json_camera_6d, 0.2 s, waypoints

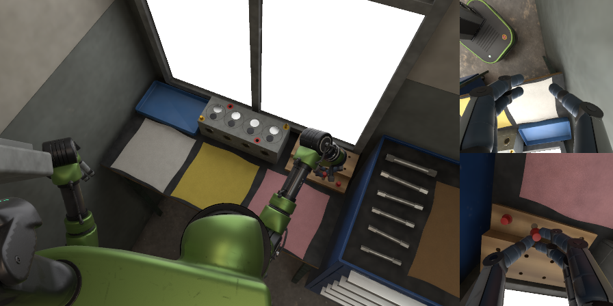R 338 66 1254, 4 43 90, -100 -4 7, 3, tips 0 -11 145, 12 12 148, -12 4 145. L -485 52 1165, 7 44 90, -69 -63 36, 40, tips 0 29 146, 12 -28 147, -12 -28 147. Base. Camera 1247, -7 -44 -90
{"right": {"position": [0.338, 0.066, 1.254], "rotation": [-0.069, 0.900, -0.430, -0.997, -0.043, 0.070], "gripper": 0.003, "thumb": [0.000, -0.011, 0.145], "index": [0.012, 0.012, 0.148], "middle": [-0.012, 0.004, 0.145]}, "left": {"position": [-0.485, 0.052, 1.165], "rotation": [-0.721, 0.644, -0.255, -0.689, -0.629, 0.360], "gripper": 0.040, "thumb": [0.000, 0.029, 0.146], "index": [0.012, -0.028, 0.147], "middle": [-0.012, -0.028, 0.147]}, "base": [0.000, 0.000, 0.000]}

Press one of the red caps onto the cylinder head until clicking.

{"right": {"position": [0.317, 0.039, 1.221], "rotation": [-0.065, 0.900, -0.431, -0.997, -0.039, 0.068], "gripper": 0.000, "thumb": [0.000, -0.006, 0.143], "index": [0.012, 0.004, 0.145], "middle": [-0.012, 0.004, 0.145]}, "left": {"position": [-0.485, 0.052, 1.165], "rotation": [-0.721, 0.644, -0.255, -0.689, -0.628, 0.361], "gripper": 0.040, "thumb": [0.000, 0.029, 0.146], "index": [0.012, -0.028, 0.147], "middle": [-0.012, -0.028, 0.147]}, "base": [0.000, 0.000, 0.000]}
